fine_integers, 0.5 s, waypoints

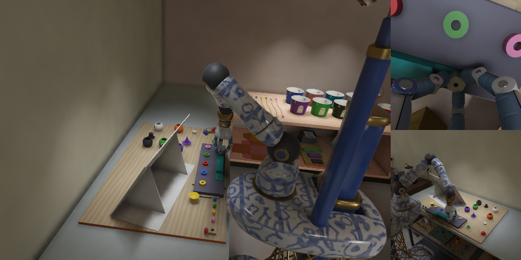R 260 -345 53, 0 2 -100, -21 -98 -2, 19, tips 0 -17 146, 18 6 146, -12 11 145. Base. Camera 289 825 787, 8 -88 -47, -99 -12 6
26039,-34464,5335,-31057,3373,75,1889,0,-1735,14586,1767,589,14630,-1195,1115,14527,0,0,0

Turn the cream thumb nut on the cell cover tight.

26020,-34382,5312,-29533,10124,91,450,0,-418,13965,-614,346,13526,-292,-609,13666,-7,16,0
